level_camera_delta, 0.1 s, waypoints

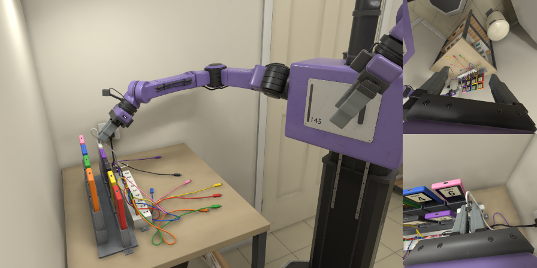R -363 387 965, -66 68 -31, -42 0 91, 11. L 276 185 560, -45 86 24, -47 0 -88, 94. Base. Camera 1343, -1 37 93, 100 3 0

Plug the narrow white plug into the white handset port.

R499520501500500498489 L498500500500500500500 B500500500
